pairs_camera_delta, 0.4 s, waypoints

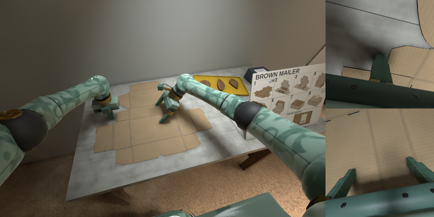R -17 19 697, -57 63 53, -21 -73 65, 110. L -269 45 682, -1 67 75, 97 -17 17, 0. Base. Head -14 49. Camera 553, 0 -66 -75

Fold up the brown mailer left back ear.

R: position x=+1 y=+7 z=+8 rotation rx=+0.9 ry=+0.3 rz=-0.5 grip=+1 | L: position x=+12 y=-3 z=+3 rotation rx=-0.1 ry=+0.1 rz=-0.1 grip=+1 | base forward=+0 left=+0 turn_left=+0.0
